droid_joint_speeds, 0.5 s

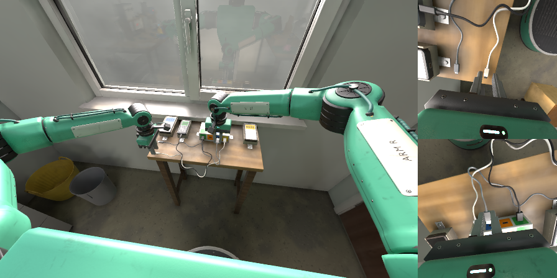R joints 96 6 -112 75 -79 72 -112, 637 35 798, 0 -1 -100, 4 100 -1, 15. L joints 82 59 -96 105 82 -78 137, 558 332 773, 1 0 -100, -100 0 -1, 23. Torso joints 534. Base. Head 7 46. Camera 136 13 1326, 69 9 -72, 13 -99 0

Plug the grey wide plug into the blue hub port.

[-0.05, -0.03, 0.00, -0.11, 0.00, 0.00, -0.13, 1.00, 0.00, 0.00, 0.00, 0.00, 0.00, 0.00, 0.00, 0.79, 0.000, 0.000, 0.000, 0.000, 0.00, 0.00]
